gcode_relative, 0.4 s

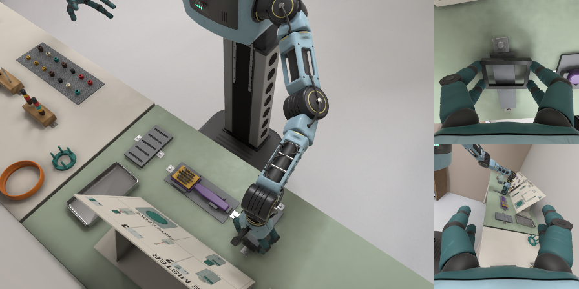R 340 -313 1146, 21 97 -15, 89 -12 43, 112, tips 19 -66 131, 19 66 131, -19 66 131, -19 -66 131. L 537 480 883, -2 -1 -100, -10 -100 1, 71, tips 19 43 131, 19 -45 131, -19 -44 131, -19 43 131. Base. Camera 891 668 1920, -42 -37 -83, -63 78 -3

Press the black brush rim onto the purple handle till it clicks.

T2 G91 G1 X-1.7 Y-24.0 Z33.0 A0.0 B0.0 C0.0 S56.7
T2 M100 (thumb) 0.0 0.1 1.0
T2 M100 (index) 0.0 0.0 1.0
T2 M100 (ring) 0.0 0.1 1.0
